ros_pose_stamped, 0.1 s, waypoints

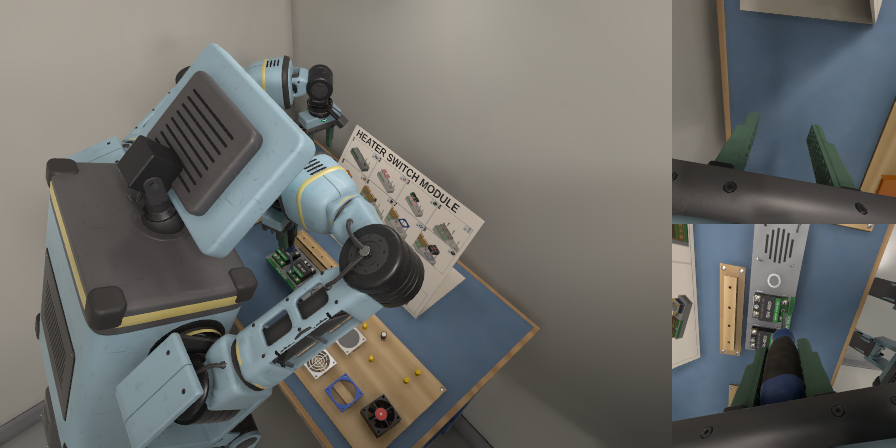R 335 8 197, 1 0 -100, -86 -51 -1, 29. L 600 317 126, 1 0 -100, -100 0 -1, 51. Base. Camera 79 -553 973, 36 53 -76, 85 -53 4
right_pose: {position: {x: 0.3355, y: 0.0079, z: 0.1972}, orientation: {x: -0.868, y: 0.496, z: -0.001, w: 0.003}}
right_gripper: {position: 0.0289}
left_pose: {position: {x: 0.5998, y: 0.3170, z: 0.1260}, orientation: {x: -0.705, y: 0.709, z: -0.003, w: 0.001}}
left_gripper: {position: 0.0505}
base: {forward: 0.0000, left: 0.0000, turn_left: 0.000}

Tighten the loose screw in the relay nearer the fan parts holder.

right_pose: {position: {x: 0.3358, y: 0.0080, z: 0.1932}, orientation: {x: -0.863, y: 0.505, z: 0.000, w: 0.005}}
right_gripper: {position: 0.0000}
left_pose: {position: {x: 0.6000, y: 0.3165, z: 0.1258}, orientation: {x: -0.706, y: 0.709, z: -0.006, w: 0.000}}
base: {forward: 0.0005, left: 0.0006, turn_left: -0.001}
